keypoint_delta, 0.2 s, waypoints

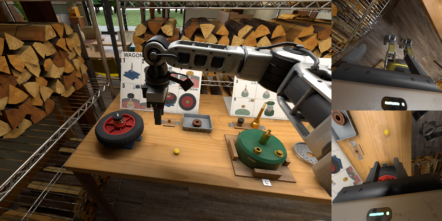R -21 306 373, 0 100 1, -13 1 -99, 40. L -293 163 21, 0 100 0, 91 0 40, 110. Base. Head -24 37. Camera 473, 0 60 80, 100 0 0

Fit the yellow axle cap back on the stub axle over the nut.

R541527487471501495529499502 L500500500500500500500500500 B500500500
